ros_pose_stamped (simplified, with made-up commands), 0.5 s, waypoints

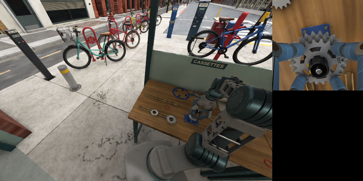R 281 -382 130, 0 0 -100, -4 -100 0, 69, tips 0 -42 157, 44 0 157, 0 46 158, -44 0 158. Base. Head -12 45. Camera 20 146 719, 69 -15 -71, -21 -98 0
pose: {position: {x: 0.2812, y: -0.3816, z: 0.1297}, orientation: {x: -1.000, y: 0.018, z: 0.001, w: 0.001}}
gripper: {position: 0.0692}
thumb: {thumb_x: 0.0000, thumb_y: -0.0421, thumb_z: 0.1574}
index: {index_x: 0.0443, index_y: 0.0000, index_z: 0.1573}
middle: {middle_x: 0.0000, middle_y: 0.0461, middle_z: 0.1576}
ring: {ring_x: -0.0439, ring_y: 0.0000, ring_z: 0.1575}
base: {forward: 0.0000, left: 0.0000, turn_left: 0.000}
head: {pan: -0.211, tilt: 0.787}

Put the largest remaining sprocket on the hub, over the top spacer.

pose: {position: {x: 0.2813, y: -0.3817, z: 0.1269}, orientation: {x: -1.000, y: 0.018, z: 0.001, w: 0.001}}
gripper: {position: 0.0787}
thumb: {thumb_x: 0.0000, thumb_y: -0.0492, thumb_z: 0.1572}
index: {index_x: 0.0494, index_y: 0.0000, index_z: 0.1572}
middle: {middle_x: 0.0000, middle_y: 0.0492, middle_z: 0.1576}
ring: {ring_x: -0.0495, ring_y: 0.0000, ring_z: 0.1575}
